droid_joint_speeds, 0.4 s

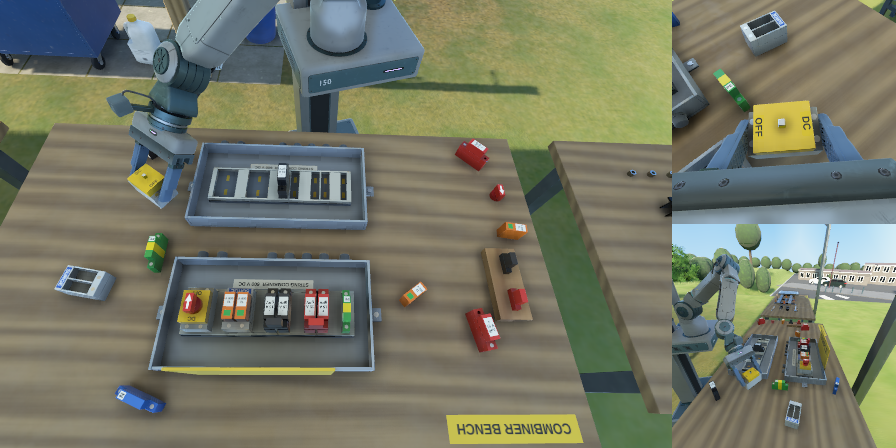R joints 13 48 -54 113 123 32 79, 432 -497 74, 42 -57 -71, -80 -60 0, 69. Torso joints 503. Base. Camera 862 -293 606, -42 18 -89, 31 95 5

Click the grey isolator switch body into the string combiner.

[0.30, -0.06, 0.06, -0.02, -0.50, 0.83, -0.59, 0.46, 0.000, 0.000, 0.000, 0.000]
